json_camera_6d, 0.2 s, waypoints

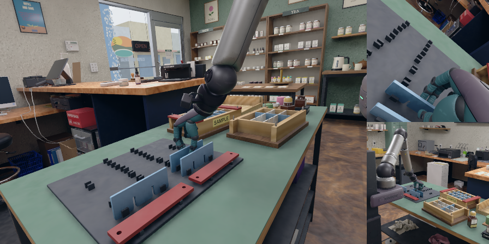R 14 83 611, 8 96 26, -74 -12 66, 14, tips 15 32 124, 23 61 125, 6 62 125, -10 40 66, -22 39 59. Base. Camera 291, -8 -96 -26
{"arm": {"position": [0.014, 0.083, 0.611], "rotation": [-0.664, 0.246, -0.706, -0.744, -0.120, 0.658], "gripper": 0.014, "thumb": [0.015, 0.032, 0.124], "index": [0.023, 0.061, 0.125], "middle": [0.006, 0.062, 0.125], "ring": [-0.010, 0.040, 0.066], "little": [-0.022, 0.039, 0.059]}, "base": [0.000, 0.000, 0.000]}

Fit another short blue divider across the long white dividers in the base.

{"arm": {"position": [0.014, 0.083, 0.611], "rotation": [-0.664, 0.246, -0.706, -0.744, -0.121, 0.658], "gripper": 0.005, "thumb": [0.015, 0.037, 0.124], "index": [0.023, 0.057, 0.125], "middle": [0.006, 0.058, 0.125], "ring": [-0.010, 0.041, 0.066], "little": [-0.021, 0.039, 0.059]}, "base": [0.000, 0.000, 0.000]}
